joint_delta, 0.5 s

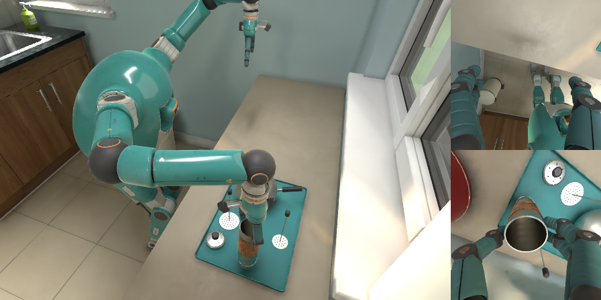R joints 119 94 -92 79 106 -89 -100, 526 -489 176, 1 1 -100, -34 94 0, 49, tips 0 -34 145, 12 33 146, -12 31 146. L joints 154 81 -99 101 124 -100 141, 447 239 334, 0 0 -100, 0 -100 0, 126, tips 0 75 145, 12 -74 147, -12 -74 147. Torso joints 393. Base. Camera 516 -869 792, -11 74 -67, 99 15 0

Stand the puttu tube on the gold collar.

R544485533497497430533485t500511498i500492499m500493499 L500501500500500500499500 B500500500
